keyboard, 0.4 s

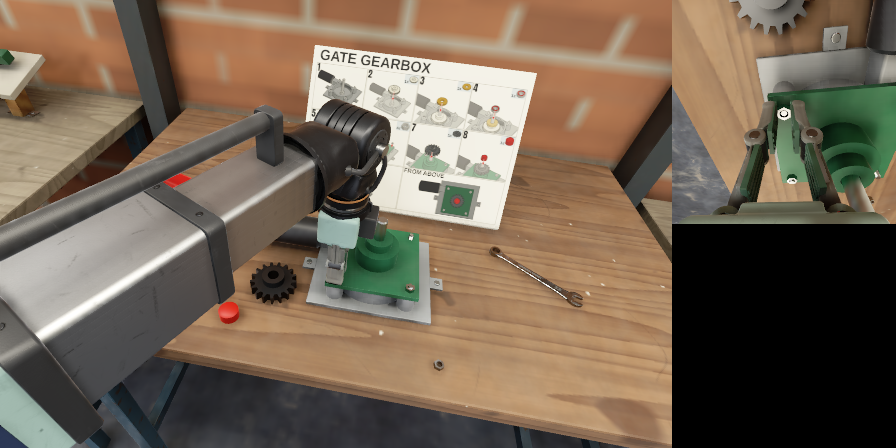R 30 445 381, 0 100 0, 22 0 98, 12. Base. Camera 512, 4 68 74, 100 -6 0

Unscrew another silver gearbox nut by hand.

> f1 q26 z10
